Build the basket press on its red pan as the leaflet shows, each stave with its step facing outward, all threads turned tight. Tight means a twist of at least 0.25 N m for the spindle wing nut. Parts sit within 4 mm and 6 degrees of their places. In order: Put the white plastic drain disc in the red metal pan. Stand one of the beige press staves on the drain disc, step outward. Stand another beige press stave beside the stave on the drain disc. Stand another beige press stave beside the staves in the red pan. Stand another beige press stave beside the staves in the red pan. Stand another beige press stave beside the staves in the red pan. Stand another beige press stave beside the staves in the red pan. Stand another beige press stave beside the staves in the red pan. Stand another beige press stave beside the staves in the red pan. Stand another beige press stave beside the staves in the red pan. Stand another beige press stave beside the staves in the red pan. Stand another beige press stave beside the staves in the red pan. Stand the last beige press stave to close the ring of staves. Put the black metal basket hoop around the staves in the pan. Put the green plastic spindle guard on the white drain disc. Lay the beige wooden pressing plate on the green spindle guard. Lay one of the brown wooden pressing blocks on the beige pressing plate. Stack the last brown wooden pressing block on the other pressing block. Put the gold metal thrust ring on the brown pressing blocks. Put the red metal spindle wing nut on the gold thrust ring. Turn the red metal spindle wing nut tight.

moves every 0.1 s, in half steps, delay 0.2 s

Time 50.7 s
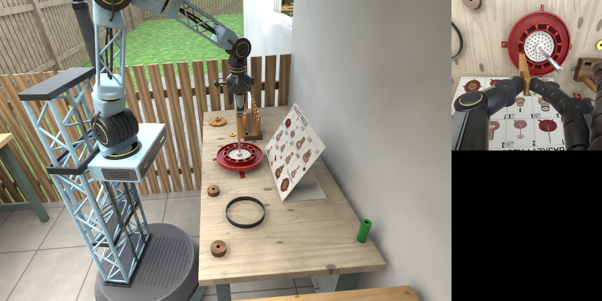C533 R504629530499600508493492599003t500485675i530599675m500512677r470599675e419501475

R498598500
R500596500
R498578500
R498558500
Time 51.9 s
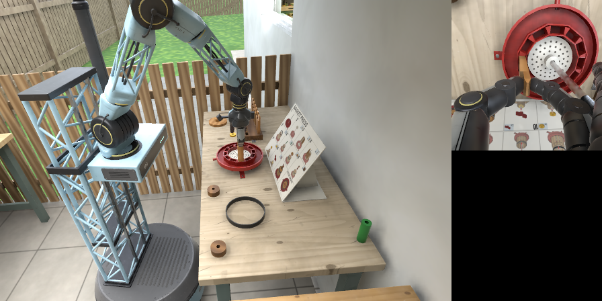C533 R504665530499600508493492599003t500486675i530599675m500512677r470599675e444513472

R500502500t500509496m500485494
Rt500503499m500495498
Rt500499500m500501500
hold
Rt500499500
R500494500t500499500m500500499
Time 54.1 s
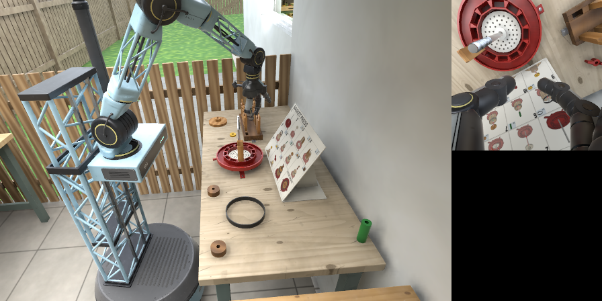C533 R523642557503600507551493586032t500471676i530623659m500526678r470624657e447513488

R519532593500552498500
R519532595502554498500
R521534599502556496500
R521536601500558496500e527544589
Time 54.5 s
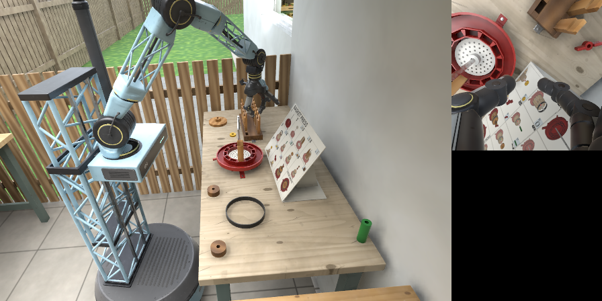C533 R527649577505600504579494560032t500472676i530622659m500526678r470624657e455519504

R519532595500552498500e522544581
R516528580500544498500e516538572
R512518554502532498500e508526552
R507512532502518498500e503516532
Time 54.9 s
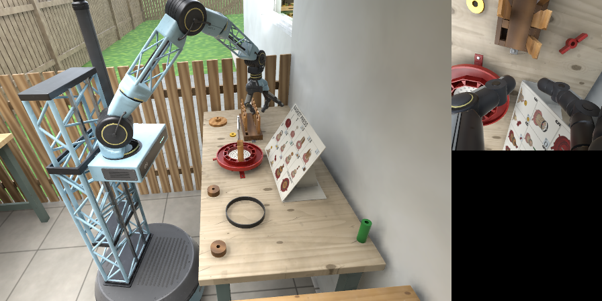C533 R532657599507600501598493519032t500472676i530622659m500526678r470624657e461530526

R502504514500508498500e500506514
hold
hold
R500500498
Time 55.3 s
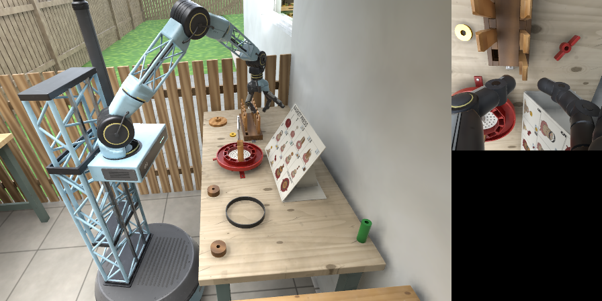C533 R533659606508600500599492507032t500472676i530622659m500526678r470624657e462532531

R502502498t500503500i500502498m500498500
R500510500t500506500m500495500
R500522500
R500536500t500506500m500495500
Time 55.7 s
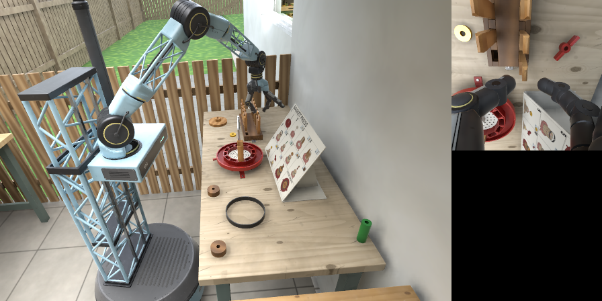C533 R533659606508600500599492507031t500472676i530622659m500526678r470624657e462532531

R500544498t500506500m500495500
R500538498t500506500m500495500
R500522500t500506500m500495500
R498510500t500506500m500495500
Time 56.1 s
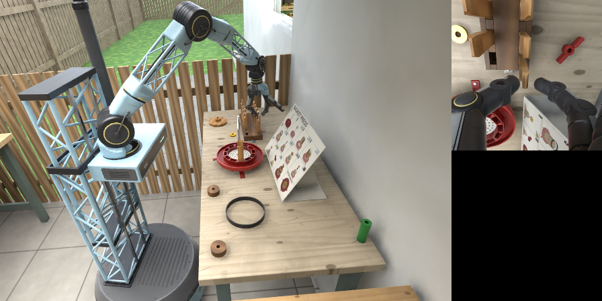C533 R533667606508600500599492507017t500479676i530621660m500519678r470624657e465536533

Rt500506500m500495500
Rt500506500m500495500
Rt500503499m500496499
Rt500507497i500501499m500488495r500496504
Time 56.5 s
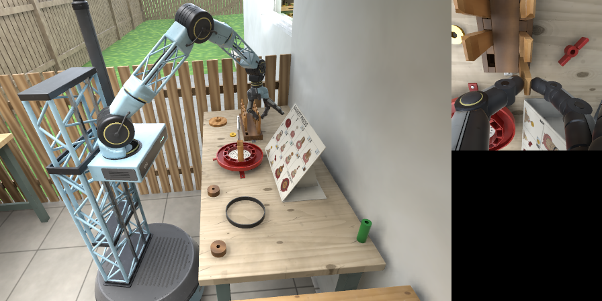C533 R533670606508600500599492507007t500485676i530621660m500515678r470624657e465536533

R500500500t500512494i500497503m500480490r500493506
Rt500514493i500493506m500478489r500493506
Rt500514493i500492506m500477489r500492506
Ri500492506m500478490r500492506
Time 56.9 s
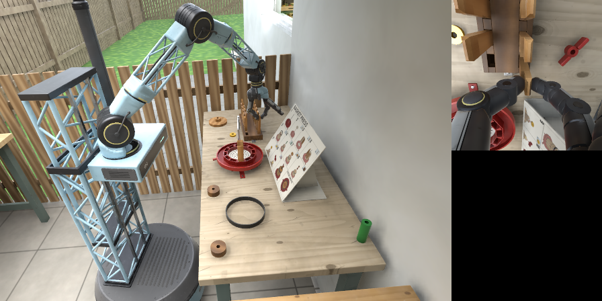C533 R533670606508600500599492507004t500487676i530619662m500514678r470620661e465536533

Ri500493505r500492506
Ri500493505r500492505
Ri500495503r500492505
R500494500
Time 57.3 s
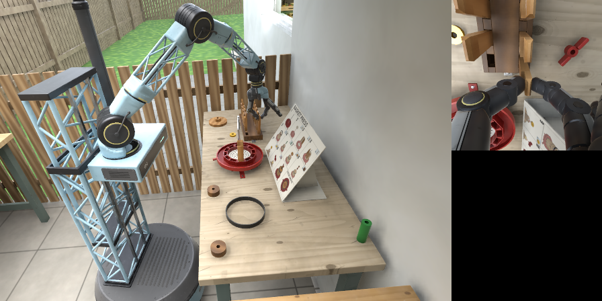C533 R533670606508600500599492507003t500487675i530609669m500514678r470610669e465536533

R500474500i500500499r500493504
R498450494502498500500i500497501
R493426472502486500500i500495503
R486416444500472500500i500492504r500497501
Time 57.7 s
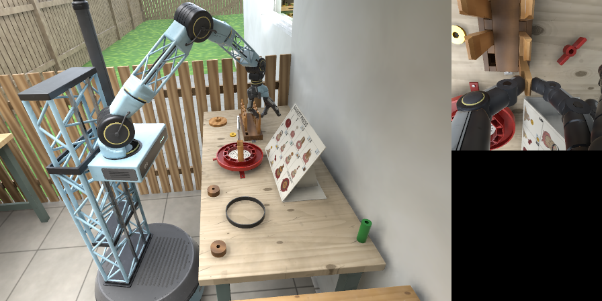C533 R533666606508600501599492507003t500487675i530606671m500514678r470603673e464536533

R480426427500452500500
R478446419500434500500r500497501
R477458415498428502500i500496501r500496502
R477462415498428502500
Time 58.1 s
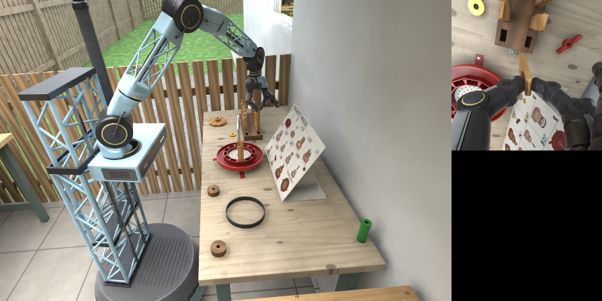C533 R530650594508600503594491534003t500487675i530598675m500514678r470598675e458525520

R477464417500430502500e481474411
R480468419500432502500
R480470419500432502500
R478470421498434502500
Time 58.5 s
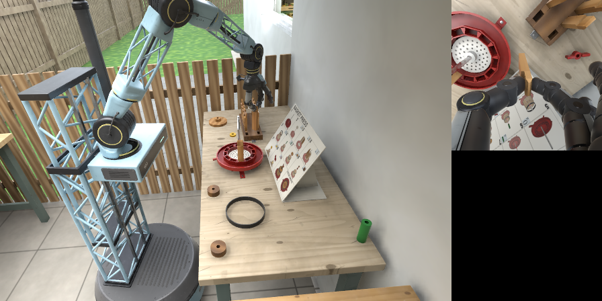C533 R525642576506600507564491577003t500487675i530595676m500514678r470595676e452517502

R478470421498436502500
R480470423500436502500
R480472423500434502500
R482470423498434502500
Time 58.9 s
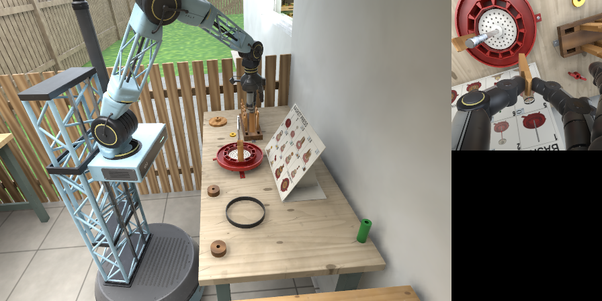C533 R520636559502600508520492598003t500487675i530595676m500514678r470595677e445512486

R480472425498436502500
R482474427500440502500e472496443
R482476435500446502500e474498447
R486480446500456502500
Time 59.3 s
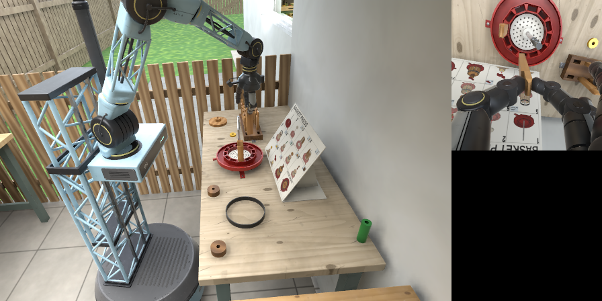C533 R516630543498600508472492596003t500487675i530595676m500514678r470595677e438509474

R491486464498470502500
R495492478498482500500
hold
hold
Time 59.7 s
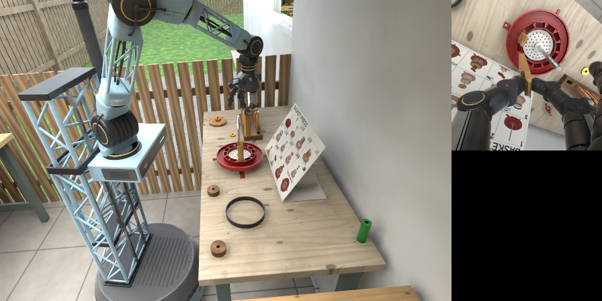C533 R513626533496600507445492583003t500487675i530595676m500514678r470595677e432508464

hold
hold
R502518498502500502500
R506542498504500504500
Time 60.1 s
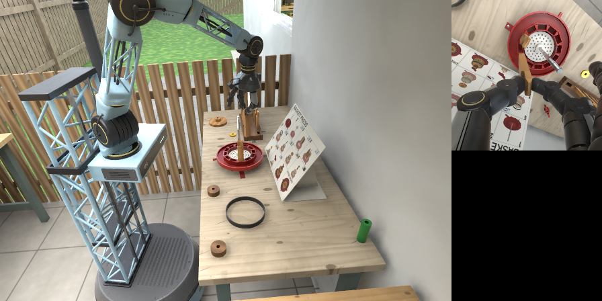C533 R513626533496600506444492583003t500487675i530595676m500514678r470595677e432508464

R506570498
R502590498
R498598500
R498596500
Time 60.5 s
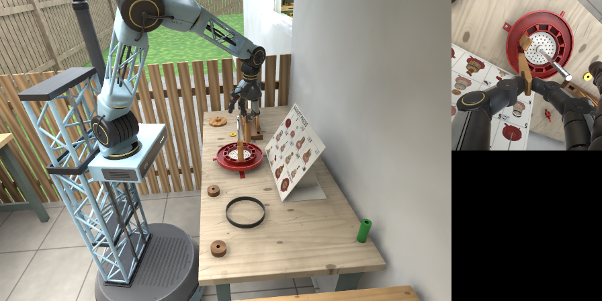C533 R514637532493599508445490583003t500487675i530595676m500514678r470595677e438512462

R498578500
R498558500
R500540498
R500532498
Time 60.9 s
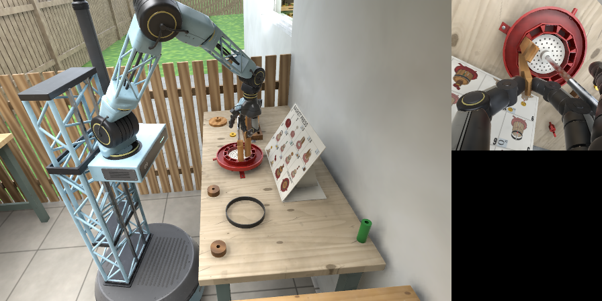C533 R513657532493599508445490583003t500487675i530595676m500514678r470595677e451520462

R498530500
R498528500
R500518500
hold
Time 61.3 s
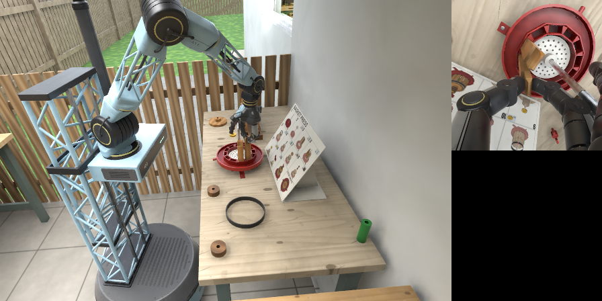C533 R513663532494599508445490583003t500487675i530595676m500514678r470595677e454522462

hold
R500502500t500510496m500483493
Rt500503499m500494498
R500504500t500499500m500500501
Rm500501500
R500502500t500499500
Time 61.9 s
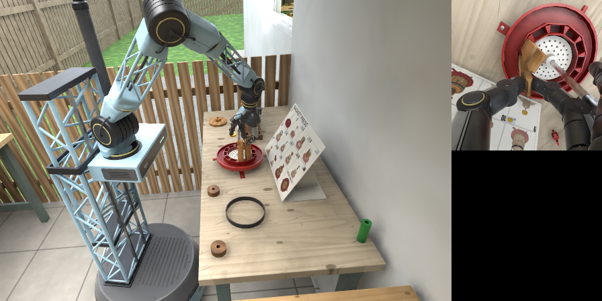C533 R513665532494599508445490583004t500487675i530595676m500514678r470595677e455523463

R500492500t500499500m500500499
R500470500t500496499i500502499m500502499r500502499
R500444500t500491499i500511495m500507499r500511494
R500408498t500487500i500516491m500510500r500517491e450468490
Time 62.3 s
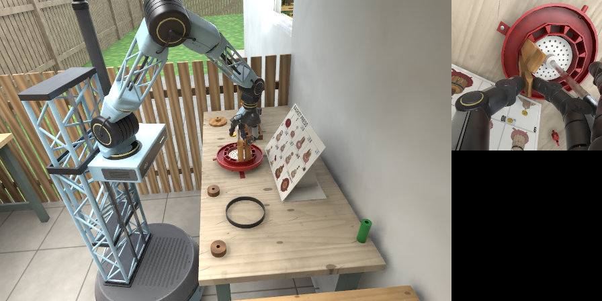C533 R513665532494599508445490583008t500485676i530595676m500516678r470595677e455523463

R500384502i500521488m500510500r500517490
R508382514502506500500i500519487m500505501r500516489
R515400534500514500500i500514490m500502500r500512491
R522450557500532502500r500511491
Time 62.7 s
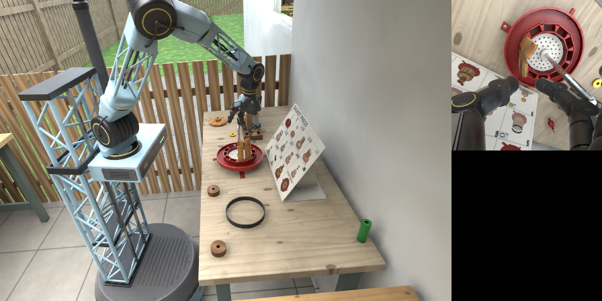C533 R513647532495600508445490583026t500475675i530610668m500524678r470610669e445516461

R524500575500548502500t500499500i500504497
R523526583500556502500
R513530584498560500500i500501499r500502498
R503528584498562498500
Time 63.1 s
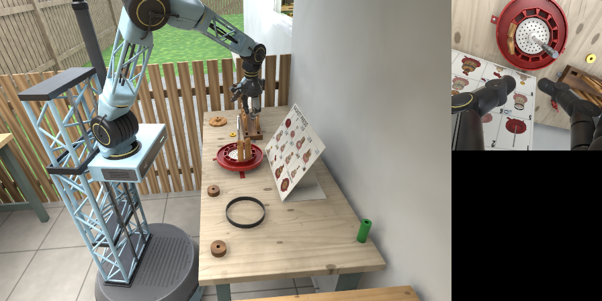C533 R518636545496599510469490595031t500472676i530624658m500526678r470623658e445513473

R499528584500560498500
R497526584500560498500
R494526582500560498500
R492526582500558498500
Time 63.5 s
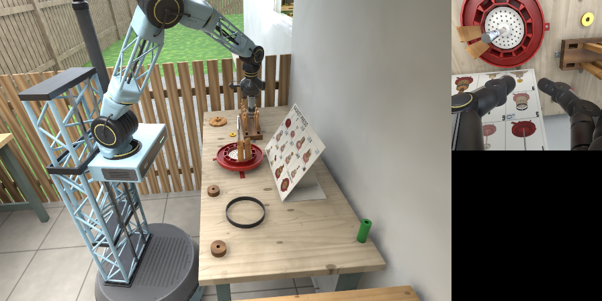C533 R519642563501600509514491599032t500471676i530623658m500526678r470625657e449514489

R493528582502558500500
R492528582500560500500
R492526582500560498500e510516574
R493526584500558498500
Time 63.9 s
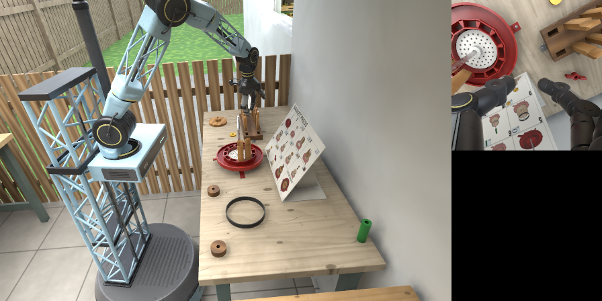C533 R518648581504600508556492583032t500471676i530623658m500526678r470625657e451517505

R495526582500560498500
R493528586500562500500
R491528586500560500500
R492526578500556498500
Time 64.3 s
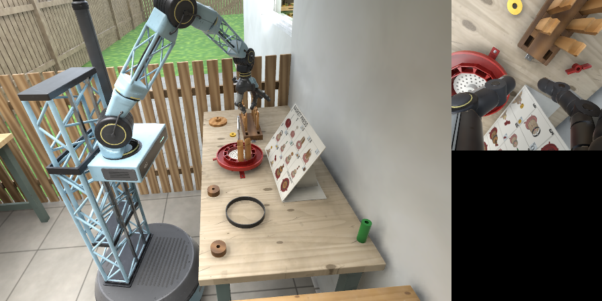C533 R517652596506600505583492555032t500471676i530623658m500526678r470625657e453520517

R494522566500548498500
R495514546500532498500
R499508526502518498500
R498502510502508498500
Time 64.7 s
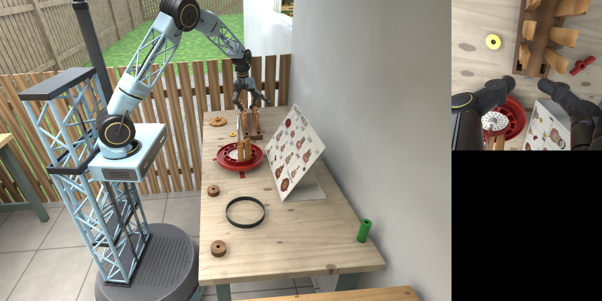C533 R515658613507600501598493516032t500471676i530623658m500526678r470625657e453526534

R498500502
hold
hold
R500510498t500502500m500498500
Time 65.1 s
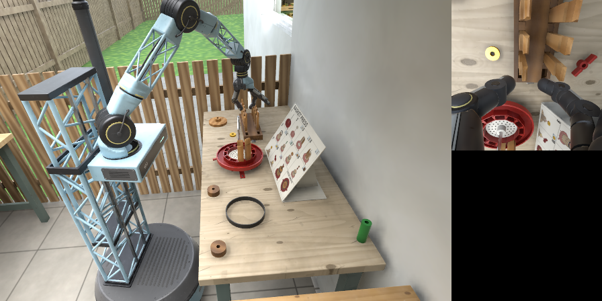C533 R515659617508600501599492507032t500471676i530623658m500526678r470625657e452528538

R500522500t500505500m500496500
R502538500
R500544500t500505500m500496500
R500536500t500505500m500496500
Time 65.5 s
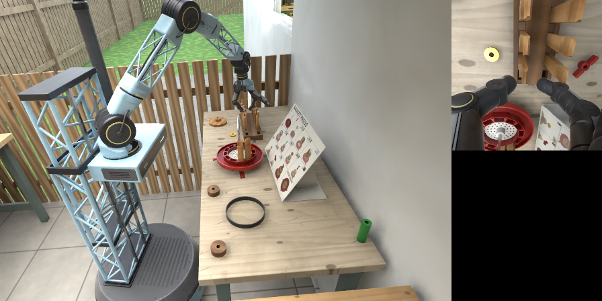C533 R515664617508600501599492507026t500475676i530623658m500523678r470625657e454530539

R498522500500500500500t500505500m500496500
R498510500t500505500m500496500
Rt500505500m500496500
Rt500505500m500496500
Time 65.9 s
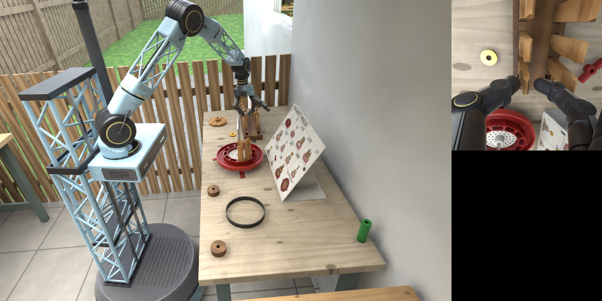C533 R515669617508600501599492507017t500479676i530623658m500520678r470625657e455532541

Rt500505500m500496500
Rt500505500m500496500
Rt500505500m500496500
Rt500502499m500497499
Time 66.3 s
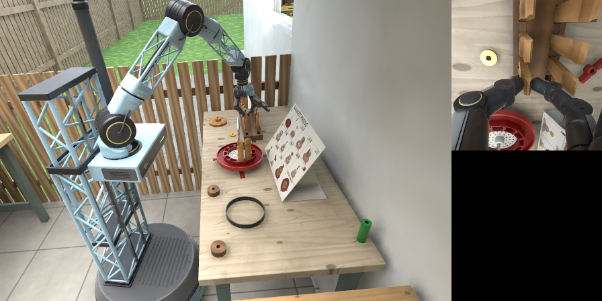C533 R515669617508600501599492507008t500484676i530623658m500515678r470625657e455532541

Rt500506497i500499501m500488495r500495504
Rt500511495i500495504m500480491r500493506
Rt500513494i500491507m500479490r500493506
Rt500514494i500491507m500479490r500492506
Ri500492506r500492506
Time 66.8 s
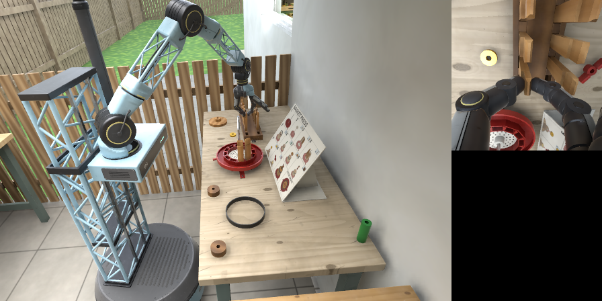C533 R515669617508600501599492507004t500486676i530622660m500513678r470621660e455532541

R500496500i500492505r500492506
R500476500i500492505r500492505
R500450496500498500500i500492505r500492505
R501428474500486500500i500492505r500492505
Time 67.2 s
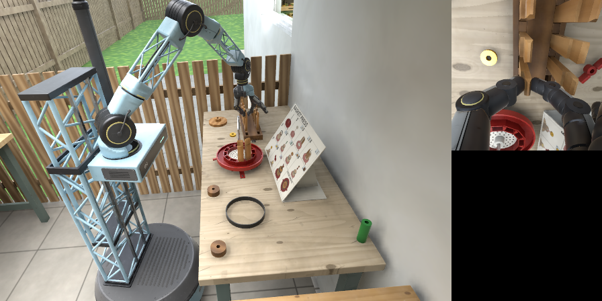C533 R515669617508600501599492507003t500487675i530611668m500513677r470612667e455532541

R502418448500470500500i500492504r500492505
R504432430500450502500i500495502r500492504
R504450426500434502500e501468412
R506466426500428502500i500496502e505478412
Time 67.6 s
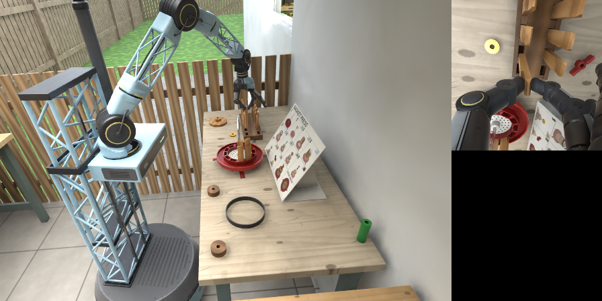C533 R515656612509600502598491518003t500487675i530601674m500513677r470603673e451524533

R506468426500426502500i500496502r500497501e503480418
R502470428498426502500e502484422
R504472428500428500500
R504474426500430502500
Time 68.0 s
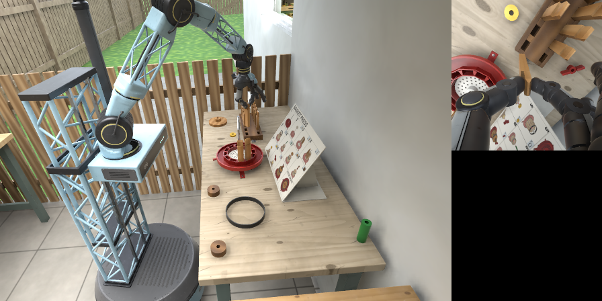C533 R516647596506600506576491565003t500487675i530597676m500513677r470597675e451518515

R506472426500430502500
R506474428498428502500
R504476428498428500500
R504474426500428500500
